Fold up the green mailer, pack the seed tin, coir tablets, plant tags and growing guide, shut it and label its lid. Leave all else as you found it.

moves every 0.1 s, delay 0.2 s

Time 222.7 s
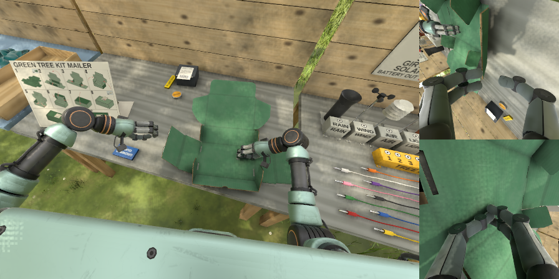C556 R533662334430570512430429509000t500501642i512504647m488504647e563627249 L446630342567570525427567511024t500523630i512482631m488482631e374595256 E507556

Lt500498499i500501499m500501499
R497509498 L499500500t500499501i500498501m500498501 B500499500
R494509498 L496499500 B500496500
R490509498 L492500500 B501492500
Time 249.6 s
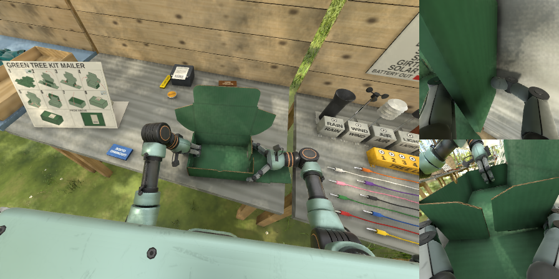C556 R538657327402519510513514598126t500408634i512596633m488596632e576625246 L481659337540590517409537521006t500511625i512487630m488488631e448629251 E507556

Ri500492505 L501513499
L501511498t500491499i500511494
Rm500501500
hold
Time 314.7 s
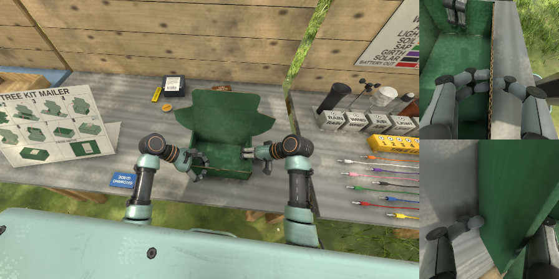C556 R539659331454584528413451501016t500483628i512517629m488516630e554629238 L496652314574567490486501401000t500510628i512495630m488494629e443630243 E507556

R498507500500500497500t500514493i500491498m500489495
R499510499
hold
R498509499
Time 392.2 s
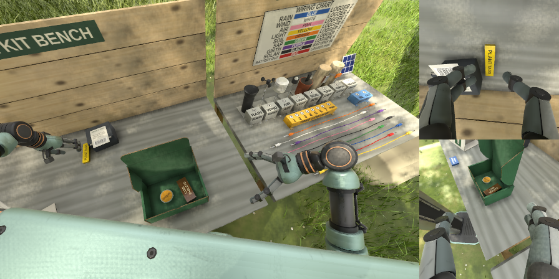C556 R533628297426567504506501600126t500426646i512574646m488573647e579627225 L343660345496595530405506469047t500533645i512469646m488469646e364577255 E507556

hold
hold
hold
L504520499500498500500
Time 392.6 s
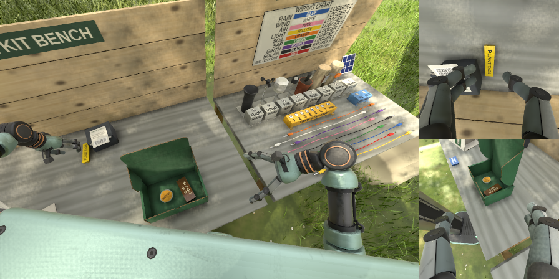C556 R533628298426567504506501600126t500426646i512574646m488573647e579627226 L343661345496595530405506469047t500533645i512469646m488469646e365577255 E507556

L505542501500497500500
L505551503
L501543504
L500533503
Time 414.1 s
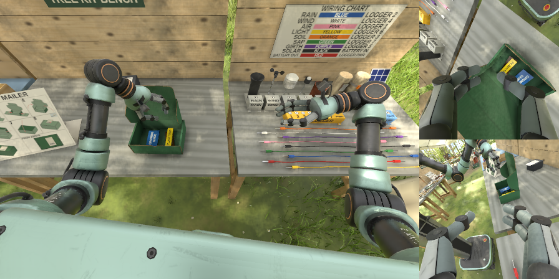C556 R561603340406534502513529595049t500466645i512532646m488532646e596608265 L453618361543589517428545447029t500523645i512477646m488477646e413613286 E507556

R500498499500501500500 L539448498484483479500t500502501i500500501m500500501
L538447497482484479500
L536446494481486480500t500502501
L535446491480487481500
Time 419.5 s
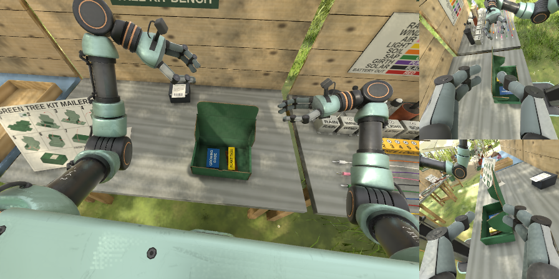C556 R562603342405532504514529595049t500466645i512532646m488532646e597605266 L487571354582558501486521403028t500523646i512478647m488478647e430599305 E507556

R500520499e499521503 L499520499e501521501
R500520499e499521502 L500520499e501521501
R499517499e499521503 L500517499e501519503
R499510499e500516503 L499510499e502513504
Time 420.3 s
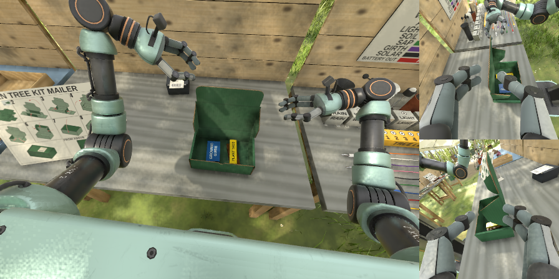C557 R563600342405532504514529595049t500466645i512532646m488532646e597606266 L487569354582558501486521403028t500523646i512478647m488478647e430599306 E507556

L500500499
L504509499
R501499500 L511526500501500499500
R502499501 L520536500
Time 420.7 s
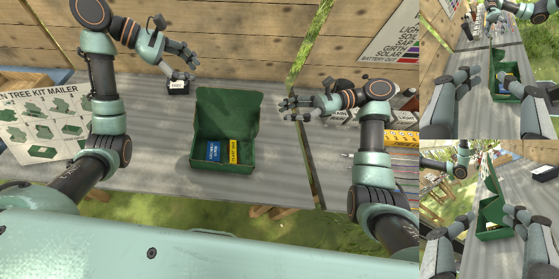C556 R563601342405532504514529595049t500466645i512532646m488532646e597606267 L487569354581558501486521403028t500523646i512478647m488478647e430599306 E507556

R503500501 L527532500
R502500501 L528523500
L526518500
L521515500t500495500i500505500m500506500
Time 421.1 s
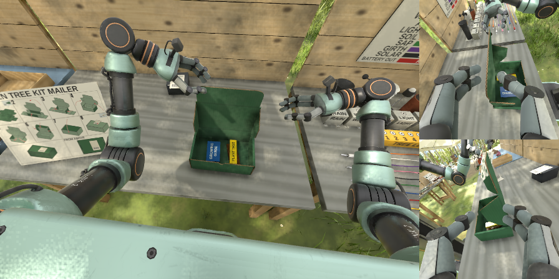C556 R564601343405532504514529595049t500466645i512532646m488532646e597605267 L496582354582557501486522403028t500523646i512478647m488478647e437606300 E507556

L517512500
L511507499t500495500i500505500m500506500
L505503499t500495500i500505500m500506500
Lt500495500i500505500m500506500
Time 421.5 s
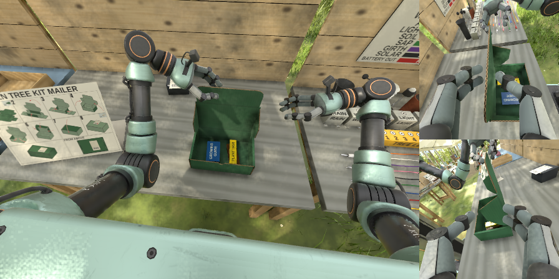C556 R564601343405532504514529595049t500466645i512532646m488532646e597605267 L505588355582557501486522403019t500519646i512482647m488483647e448609296 E507556

Lt500495500i500505500m500506500
Lt500495500i500505500m500506500
Lt500495500i500505500m500506500
Lt500495500i500505500m500506500
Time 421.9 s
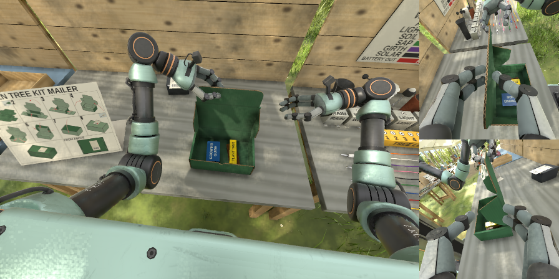C556 R564601343405532504514529595049t500466645i512532646m488532646e597605267 L506589355582557502486522403007t500513646i512487647m488490647e449609296 E507556

Lt500495500i500506500
Lt500499499i500501499m500502499
Lt500492496i500506497m500507496
Lt500484491i500512494m500513493
Lt500479488i500516492m500517491
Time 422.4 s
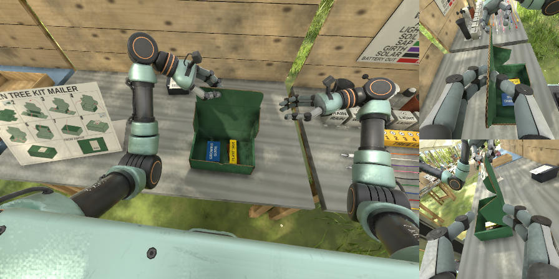C556 R564601343405532504514529595049t500466645i512532646m488532646e597605267 L505589355582557502486522403000t500510646i512491647m488494648e449609296 E507556

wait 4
L498498498
hold
L498498499
hold
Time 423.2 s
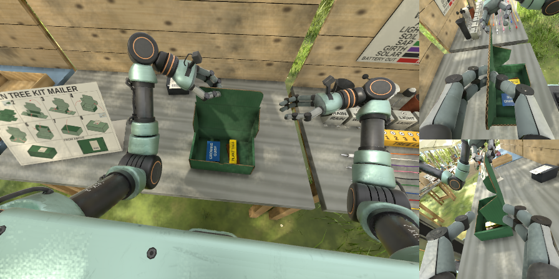C556 R564601343405532504514529595049t500466645i512532646m488532646e597605267 L505589354582557502486522403000t500508645i512492646m488495646e449610296 E507556

hold
L499500493508500499500
L498502488517500498500
L497503484522500497500
L497504484522500497500
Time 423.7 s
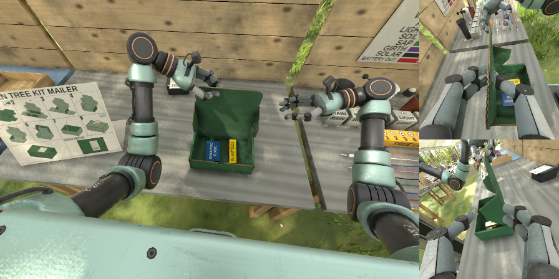C557 R564601343405532504514529595049t500466645i512532646m488532646e597605267 L505589354582557504487525404000t500508645i512492646m488495646e449610295 E507556

L497506486521500498500
L498508488521501498500
L498510489521501498500t500481490i500518492m500515493
L498512489521500498500
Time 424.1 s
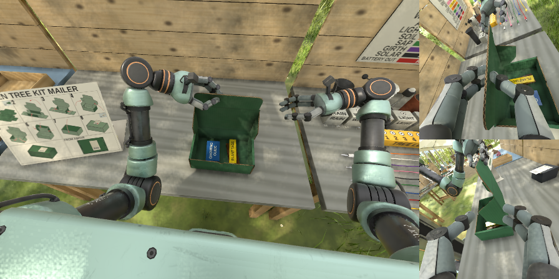C556 R564601343405532504514529595049t500466645i512532646m488532646e597605268 L504590349585549520489554417000t500508644i512491647m488496646e448619283 E507556

L498514490520500498500i500520491
L498516492520500498500
L498517494520500498500t500483491i500522489
L499518495520500499500
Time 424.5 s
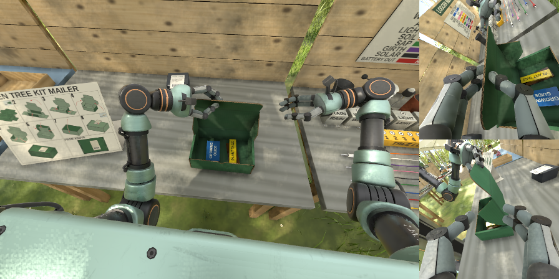C556 R564601343405532504514529595049t500466645i512532646m488532646e597605269 L504593345587537533492577437000t500506644i512488647m488495646e447626268 E507556

L499519496521500499500
L499517497521500498500i500520491m500517491
L499517497521500498500
L499517497521500498500
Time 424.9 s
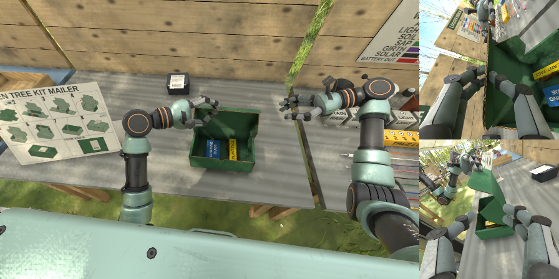C556 R564601343405532504514529595049t500466645i512532646m488532646e597605269 L503597342588522542495592462000t500506644i512490646m488494647e446629252 E507556

L499517497520500498500
L499516498520500498500
L499516498520500498500
L499516498521500497500i500517492m500519491
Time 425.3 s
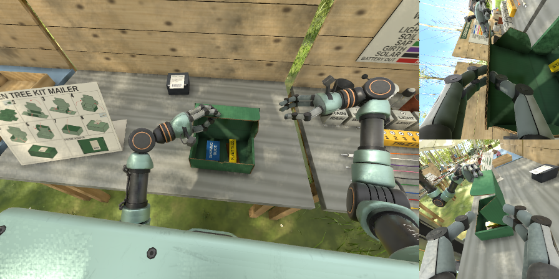C556 R564601343405532504514529595049t500466645i512532646m488532646e597605269 L503602341588505546499600491000t500507644i512492646m488494647e443630241 E507556

L499517497521500497500
L499517496520500498500
R497500499 L499517496521500498500
R493501500 L499516496521500498500
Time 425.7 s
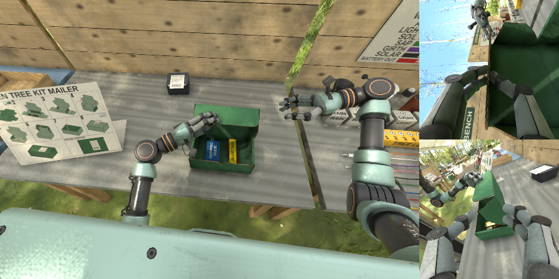C556 R564601343405532504514529595049t500466645i512532646m488532646e597605268 L503607339588487546503598521000t500507644i512492646m488493647e442630235 E507556

R485503500 L499516496521500497500
R476505500 L498516496519500498500
R466508501 L498511498512500499500
R460509501
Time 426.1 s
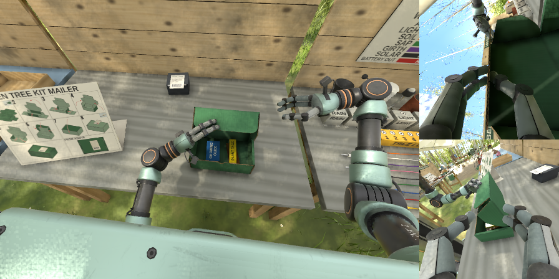C556 R561602344405532504514529595049t500466645i512532646m488532646e595606268 L503613337587470539507587549000t500507645i512492646m488493647e441630236 E507556

R459512500
R464513499 L499502500i500515493m500520490
R473516497
R482517496
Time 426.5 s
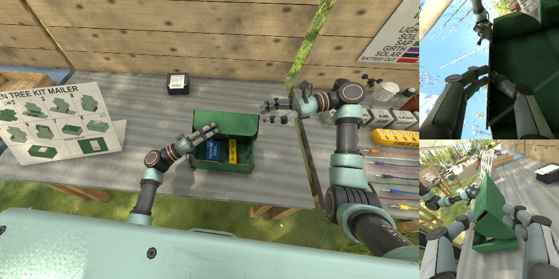C556 R546606344405532504514529595049t500466645i512532646m488532646e586612268 L503615337586465536508580559000t500507645i512493646m488493647e441630237 E507556

R492511496
R497504498
Rt500502500
L499501500
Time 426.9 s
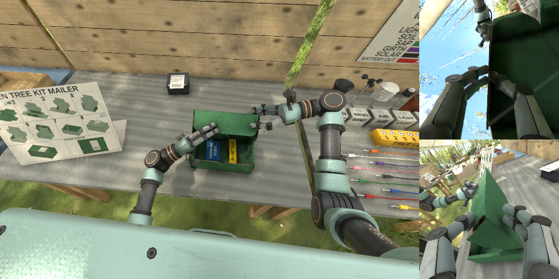C556 R538612343405532504513529595050t500465645i512532646m488532646e579616267 L503615337587465536508581559000t500507645i512493646m488493647e441630237 E507556

Lt500487493i500511495m500516492
Rt500503500 Lt500495498i500504499m500506498
Lt500501500i500499500m500499500
Lt500502500i500498500m500498500
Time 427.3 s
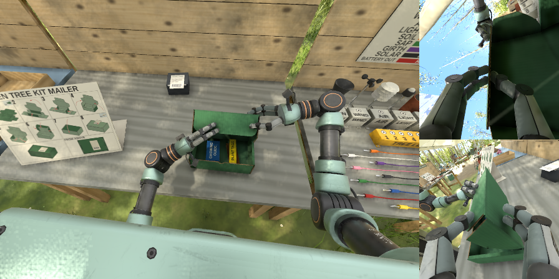C556 R538612343405532503513529595050t500465645i512532646m488532646e579616266 L503615337587465536508581559000t500508645i512493646m488493647e441630237 E507556

Rt500503500 Lt500503500i500497500m500497500
Rt500504500 Lt500504500i500496500m500497500
Lt500508500i500491500m500489499
R500500500500500499500 Lt500507500i500493500m500492499
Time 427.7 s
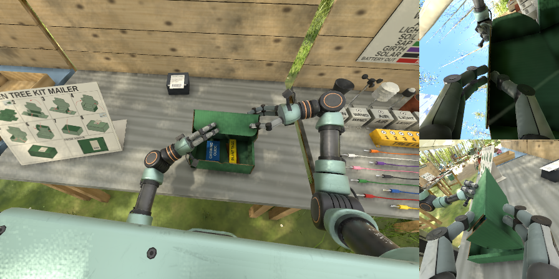C556 R538612343405532503513529595050t500465645i512532646m488532646e579616266 L503615337587466536508581558004t500511645i512490646m488490648e441630237 E507556

Lt500505500
hold
hold
hold
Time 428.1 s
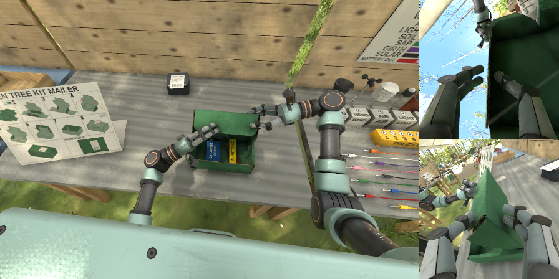C556 R538612343406533503513529595049t500466646i512532646m488532647e579616267 L503615337587466536508581558019t500518645i512483646m488482647e441630237 E507556

Rt500504500
Lm500501500
hold
L496501498
L491503496
L482506492
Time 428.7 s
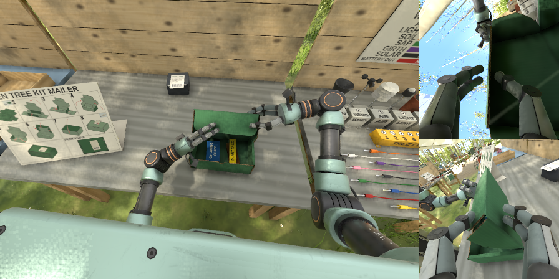C556 R538612343406533503513530595049t500466646i512532646m488532647e579616267 L503615337587466536508581558019t500519645i512482646m488482647e441630237 E507556

L474508488t500504500i500496500m500496500
L465508482495500500500t500505500i500495500m500495500
R499501499t500503499 L461505478490500501500
R498502496503500500500 L460499478485502505500
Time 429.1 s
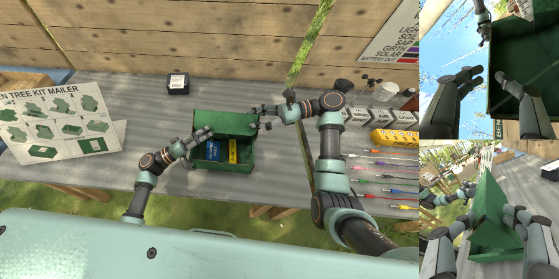C556 R538612343406533503513530595049t500466646i512532646m488532647e579616267 L496618334587466536508581558021t500520645i512482646m488482647e433629235 E507556

R498504492507500499500 L463492483483503509500t500501500
R497507486513500498500 L475486499485506516500
R496511481518500497500 L488482514489510522500
R497515478522500497500 L495480525492513526500
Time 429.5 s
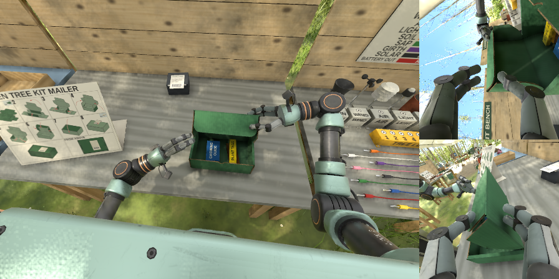C556 R538613342406533504513525596048t500467645i512532646m488533647e579617265 L480618327590480539502591541029t500524645i512478646m488478647e408622227 E507556

R498518477524500498500 L497480528492514527500
R498519477524500498500t500502500m500498500 L497481527492513527500
R498520478524500497500 L498482526492512527500
R498521480524500497500 L504486519493510523500
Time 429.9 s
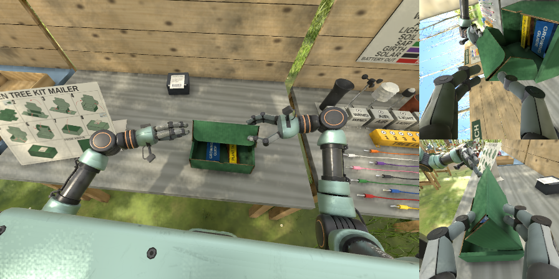C556 R536618334407534514514497599049t500467645i512532646m488534647e581622251 L477612334596517524476592532029t500524645i512477646m488477647e392615248 E507556

R498522482523500497500m500497500 L512490513494508519500
R499515488515500498500t500502500 L523496502496505513500
Rm500496500 L531501493498503508500
Rt500502500 L536506486499502504500
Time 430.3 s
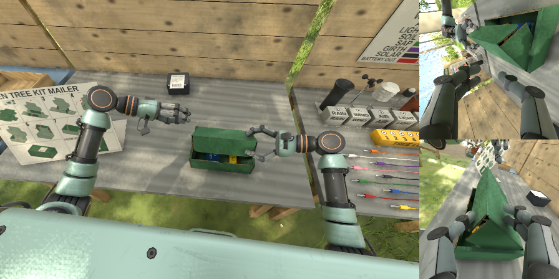C556 R535626326409532525513464592049t500467645i512532646m488534647e582626234 L478607343587549507451582529029t500524645i512477646m488477647e406617273 E507556

Rm500495499 L537508484
Rt500502500 L525506488
Rm500495499 L509501494
Rm500495499
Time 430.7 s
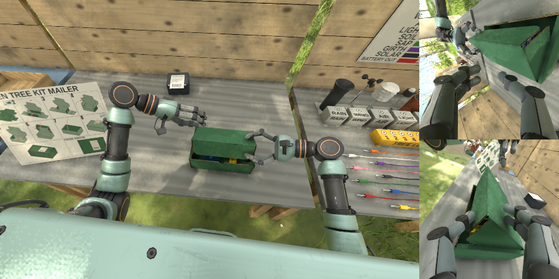C556 R535628325409532527513460591050t500466646i512532646m488534647e582626232 L492609338583555503446579529029t500524645i512477646m488477647e429624274 E507556

Rm500494499
hold
hold
L501500500
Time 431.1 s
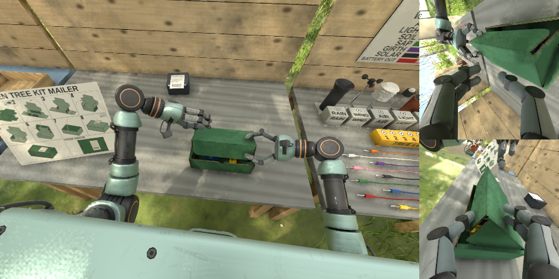C556 R535628325409532527513460591050t500466646i512532646m488534647e582626232 L494610337583555503446579529029t500524645i512477646m488477647e433624273 E507556

hold
Rt500503499m500494499
hold
Rm500493499
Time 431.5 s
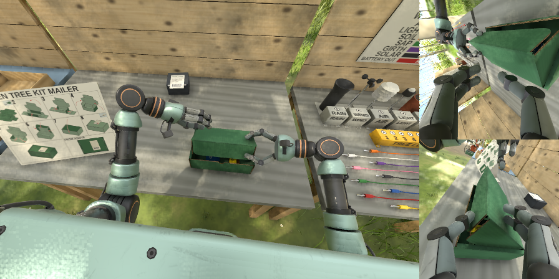C556 R535628326409532527513460591050t500466645i512532646m488533647e582626232 L494610337583555503446579529029t500524645i512477646m488477647e433624273 E507556

Rt500504499
R500505498505500500500 L504504495
R500514494513500499500 L511513487
R500521492518500498500 L516520482
R499522491519500497500t500504500 L515520483
R499516494514500498500 L511518487
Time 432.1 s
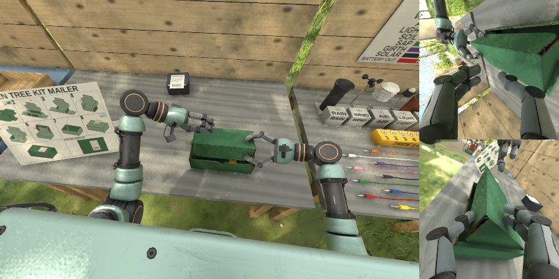C556 R535631324409529530512449585050t500466645i512532646m488533647e582626229 L497613334583555503446579529029t500524645i512477646m488477647e436626269 E507556

R500509497507500499500 L508518490
Rt500504500 L506517491
Rm500493499 L505517491
R500502500 L504512493
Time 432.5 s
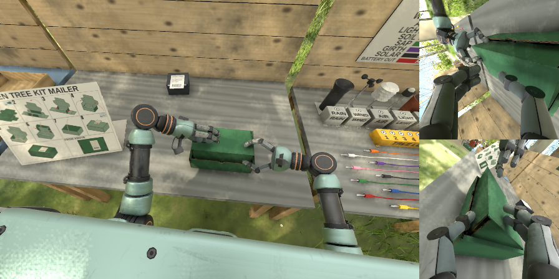C556 R534636323410526535511436576049t500467645i512532646m488533647e580626224 L502621329583555503446579529029t500524645i512477646m488477647e444628260 E507556

Rm500492499 L502506496
hold
hold
Rt500501500m500495499 Lt500502501
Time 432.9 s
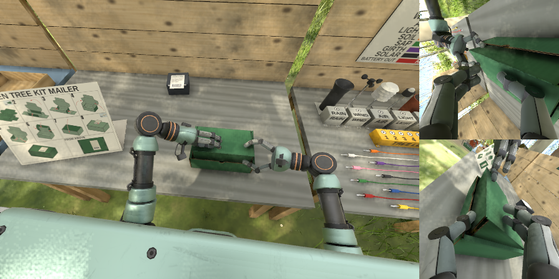C556 R535636323410526534511436576046t500468646i512532646m488531647e580626224 L503625327583555503446579529028t500523645i512477646m488477647e447629255 E507556

R504496496t500494500i500506501m500501500
R511486488501500500500t500493500m500503500 Lt500503501
R522478482501499500500t500493500i500505500m500504500
R535477479t500497500m500505500 L500500498t500503501
R546482480m500505500 L500503498t500503501
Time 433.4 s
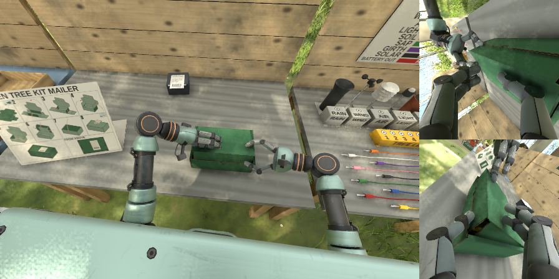C556 R537634321410526535511436576053t500464646i512536647m488532647e584625221 L503626327583555503446579529028t500523645i512477646m488477647e447629254 E507556

R556485481 L500507498500499500500
R549489486 L500511497t500503500
R527494493 L499514497
R507498498 L498515497
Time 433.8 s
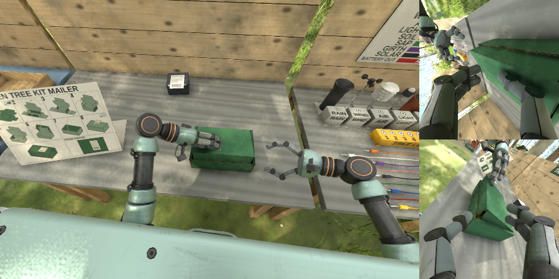C556 R554627312410527534509436576060t500461646i512538647m488537647e609608213 L503627326583555503446579529029t500524646i512477646m488477647e446629253 E507556

L498515497
L498515497
L499513497
L499510498t500501501
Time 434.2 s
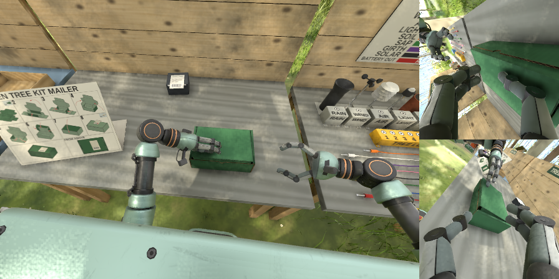C556 R561626311410526534510436576060t500461646i512538647m488538647e616601212 L503633325583555504446579528030t500525645i512477646m488477647e446630250 E507556

L499507499
L499505499t500502501
hold
hold
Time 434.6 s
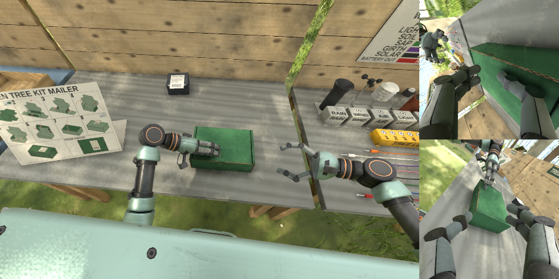C556 R561626311410526534510436576060t500461646i512538647m488538646e616601212 L503637325583555504446579529027t500522645i512477646m488477647e445630248 E507556

Lt500507502
Lt500508502
Lt500509502
hold
L498493499t500510502
L494475499500499500500t500510502
L490459501t500508502
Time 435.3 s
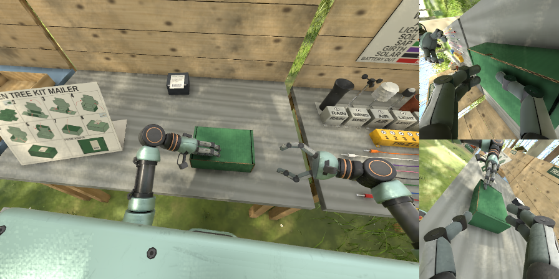C556 R561626311410526534510436576060t500461646i512538647m488538647e616601212 L503638325583556504446579529026t500521645i512477646m488477647e445630248 E507556

L488452501500499499500t500498500
L490459500t500495499
L494478499t500495499
L498492499t500497499
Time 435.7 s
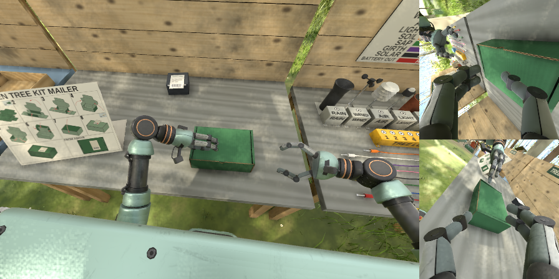C556 R561625311410526534510436576060t500461646i512538647m488538647e616601212 L499624326583556505445579528035t500530647i512477646m488477647e441629253 E507556

hold
hold
R506509522504507496500t500508500i500492500m500493500
R513518546509515492500t500512500i500488500m500488500 L499500499500499500500
